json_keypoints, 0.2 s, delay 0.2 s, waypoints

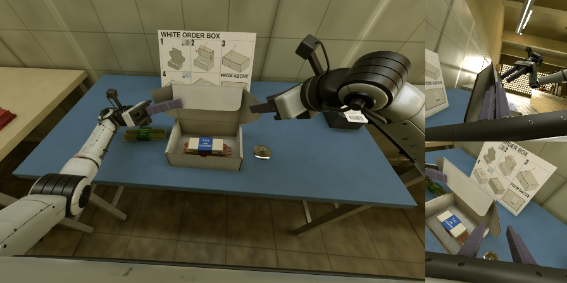R 531 -121 220, 65 32 -68, 54 -83 12, 51. L 570 133 185, 8 -96 27, -93 3 37, 2. Base. Head 3 52. Camera 145 3 526, 62 3 -78, 5 -100 0
{"right": {"points": [452.0, -160.3, 302.1, 511.3, -91.9, 215.7, 549.7, -150.9, 224.5]}, "left": {"points": [560.1, 248.5, 151.8, 559.6, 133.8, 188.8, 579.8, 133.2, 180.7]}, "base": [0.0, 0.0, 0.000], "head": [0.049, 0.902]}

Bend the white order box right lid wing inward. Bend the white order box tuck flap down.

{"right": {"points": [460.3, -168.6, 300.4, 515.1, -96.2, 214.2, 560.2, -149.3, 227.5]}, "left": {"points": [559.8, 248.0, 147.1, 561.2, 133.2, 183.2, 579.8, 132.7, 175.4]}, "base": [-0.2, 0.1, 0.000], "head": [0.054, 0.901]}
